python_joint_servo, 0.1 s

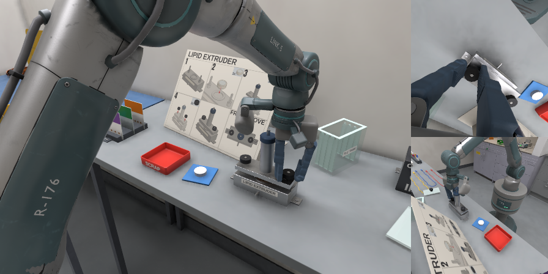R joints 27 32 88 0 59 -29, 562 -276 73, 0 -1 -100, -3 100 -1, 27. Torso joints 31. Camera -7 -267 473, 84 26 -47, 28 -96 -4
arm.servo_j([0.476, 0.565, 1.535, -0.004, 1.032, -0.501])
arm.gripper.move(0.027)
torso.move(0.031)

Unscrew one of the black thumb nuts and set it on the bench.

arm.servo_j([0.480, 0.560, 1.542, -0.003, 1.030, -0.682])
arm.gripper.move(0.017)
